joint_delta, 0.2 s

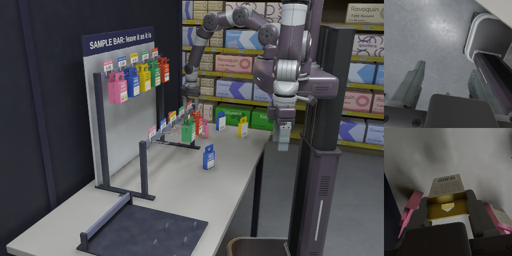R joints 33 61 28 70 -1 21 73, 423 -425 921, 1 -1 -100, -96 26 -1, 51. L joints 72 1 57 111 -1 11 -71, 136 418 1070, 0 0 -100, 0 -100 0, 66. Torso joints 915. Base. Camera 403 1412 1480, 1 -94 -35, -100 -1 1

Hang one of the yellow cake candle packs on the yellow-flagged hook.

R459390541606513467458498 L501500500500502500498500 B500500500
